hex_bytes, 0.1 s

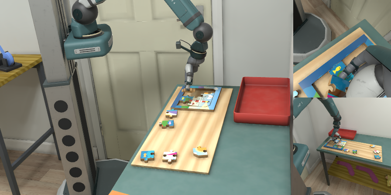R 102 617 1396, -27 83 -50, -4 51 86, 28, tips 15 16 124, 15 73 125, 7 44 69. Camera 699, -4 42 91, 99 10 0

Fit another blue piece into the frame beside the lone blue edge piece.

7E18807F47A876B602DD2800800800800800800800800800
